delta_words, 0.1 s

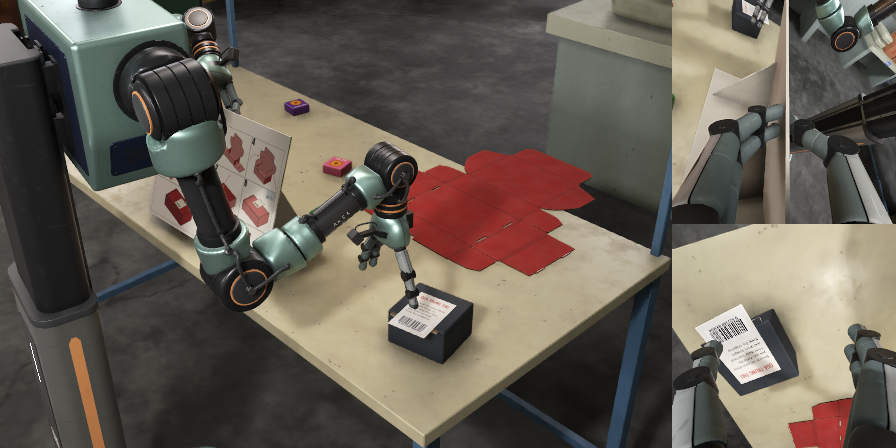R 75 924 1299, 0 100 0, -52 0 86, 126, tips 0 -75 146, 12 74 147, -12 74 147. L -254 756 1661, 26 56 -78, -66 -49 -57, 0, tips 0 6 144, 12 -7 145, -12 -9 146. Base. Camera 1048, -1 52 85, 100 3 0

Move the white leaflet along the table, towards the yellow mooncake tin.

R right 0 tipaway 0 L up 17 tipaway 0t500482490i500514493m500517492 B500500500
